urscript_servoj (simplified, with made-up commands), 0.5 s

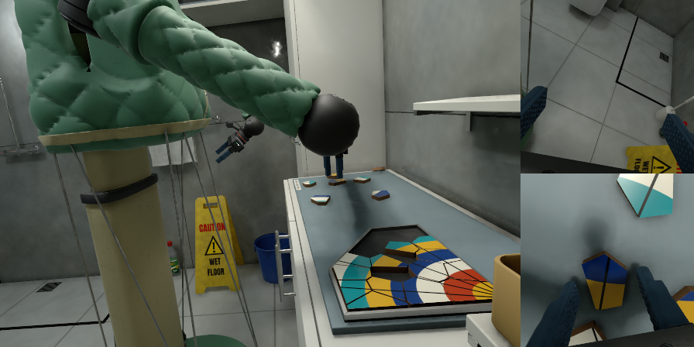R joints 57 7 -88 99 -123 92 55, 553 234 51, 0 0 -100, -58 81 0, 55. L joints 7 97 -72 142 91 -77 64, 64 433 122, -82 -14 -55, -29 94 20, 110. Torso joints 859. Camera 515 -878 305, -20 96 -20, 98 18 -11
right: servoj([0.9905, 0.1230, -1.5426, 1.7312, -2.1520, 1.6078, 0.9656])
right: rq_move(128)
left: servoj([0.1255, 1.6871, -1.2516, 2.4715, 1.5848, -1.3417, 1.1196])
left: rq_move(0)
set_torso([0.859])

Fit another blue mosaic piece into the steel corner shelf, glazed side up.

right: servoj([0.9843, 0.1242, -1.5526, 1.7219, -2.1602, 1.5931, 0.9516])
left: servoj([0.1252, 1.6879, -1.2520, 2.4694, 1.5857, -1.3407, 1.1163])
